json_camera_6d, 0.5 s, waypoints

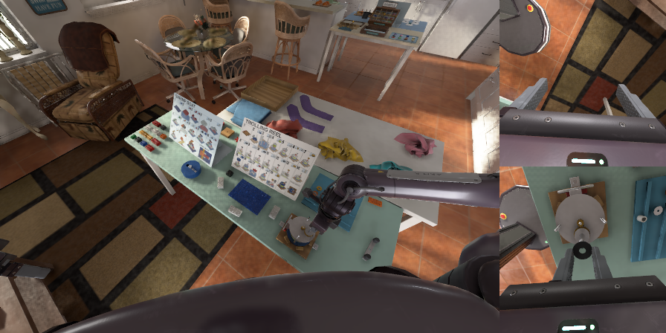R 251 223 668, 0 60 80, 65 -60 46, 28. L -560 247 434, 0 61 79, -98 -16 12, 110. Base. Camera 851, 0 -61 -79
{"right": {"position": [0.251, 0.223, 0.668], "rotation": [-0.757, -0.521, 0.395, 0.654, -0.602, 0.458], "gripper": 0.028}, "left": {"position": [-0.560, 0.247, 0.434], "rotation": [-0.197, 0.778, -0.597, -0.980, -0.157, 0.119], "gripper": 0.110}, "base": [0.000, 0.000, 0.000]}

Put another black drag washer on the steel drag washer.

{"right": {"position": [0.251, 0.231, 0.679], "rotation": [-0.757, -0.522, 0.393, 0.653, -0.603, 0.458], "gripper": 0.024}, "left": {"position": [-0.560, 0.247, 0.434], "rotation": [-0.197, 0.777, -0.597, -0.980, -0.157, 0.119], "gripper": 0.110}, "base": [0.000, 0.000, 0.000]}
